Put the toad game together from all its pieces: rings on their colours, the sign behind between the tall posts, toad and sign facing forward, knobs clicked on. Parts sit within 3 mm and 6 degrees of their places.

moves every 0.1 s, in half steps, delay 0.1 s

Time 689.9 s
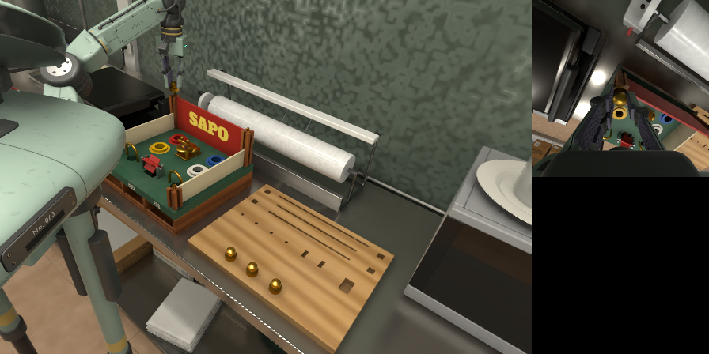C536 R435611525500600500599500485021e382590465

hold
hold
R502500500
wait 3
R500502500
R502504500
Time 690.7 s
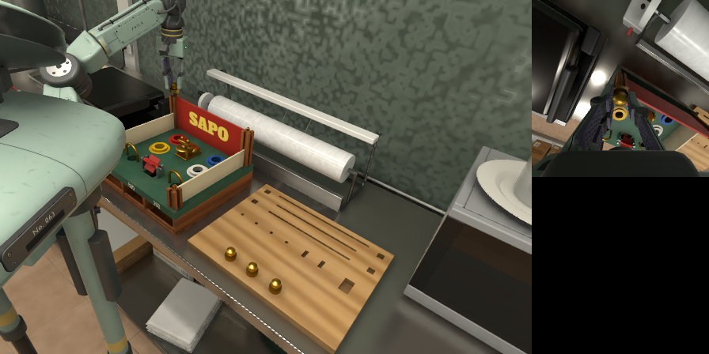C536 R436612525500600500599500485021e381591465

R502506500
R500508500
R500510500
R500512500500500498500
R500510500
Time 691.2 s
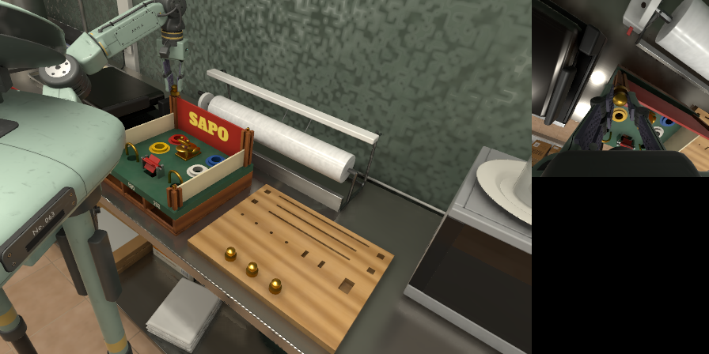C536 R436614525500600500599500486021e380592466

hold
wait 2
R500506500
R500514502
R500520504
R502526504
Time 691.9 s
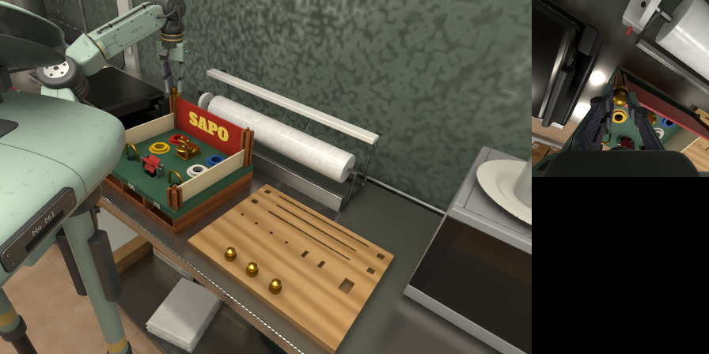C536 R436615525500600500599500485021e379592466

R502532504
R501536506
R501536506
R501536506
hold
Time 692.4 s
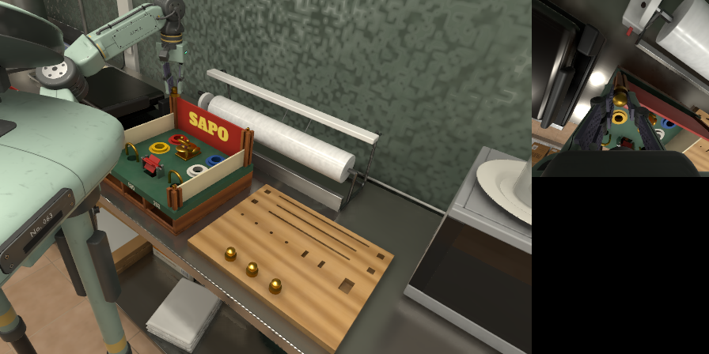C536 R436616525500600501599500485021e379593466

hold
R502524504
R502512504e500498498
R500504502
R500500500
R500498500
hold
